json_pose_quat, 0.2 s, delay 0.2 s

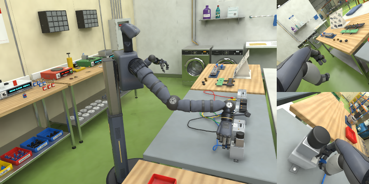R 412 -709 58, -1 1 -100, -66 -75 0, 10, tips 11 33 124, 24 57 125, 4 58 125, -10 43 56, -22 42 51. L 486 410 244, 33 14 -93, -81 -47 -35, 33, tips 15 -23 124, 23 -71 125, 6 -70 126, -10 -40 66, -21 -39 59. Base. Camera -265 -1623 778, 21 92 -33, 97 -24 -8
{"right": {"position": [0.412, -0.709, 0.058], "rotation": [0.001, -0.935, 0.353, 0.008], "gripper": 0.010, "thumb": [0.011, 0.033, 0.124], "index": [0.024, 0.057, 0.125], "middle": [0.004, 0.058, 0.125], "ring": [-0.010, 0.043, 0.056], "little": [-0.022, 0.042, 0.051]}, "left": {"position": [0.486, 0.410, 0.244], "rotation": [0.145, -0.852, 0.492, -0.108], "gripper": 0.033, "thumb": [0.015, -0.023, 0.124], "index": [0.023, -0.071, 0.125], "middle": [0.006, -0.070, 0.126], "ring": [-0.010, -0.040, 0.066], "little": [-0.021, -0.039, 0.059]}, "base": [0.000, 0.000, 0.000]}

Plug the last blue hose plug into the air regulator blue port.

{"right": {"position": [0.408, -0.704, 0.056], "rotation": [-0.034, -0.930, 0.356, -0.081], "gripper": 0.017, "thumb": [0.011, 0.029, 0.124], "index": [0.024, 0.061, 0.126], "middle": [0.004, 0.062, 0.126]}, "left": {"position": [0.489, 0.409, 0.244], "rotation": [0.145, -0.852, 0.492, -0.107], "gripper": 0.032, "index": [0.024, -0.071, 0.125], "little": [-0.022, -0.039, 0.059]}, "base": [0.000, 0.000, 0.002]}
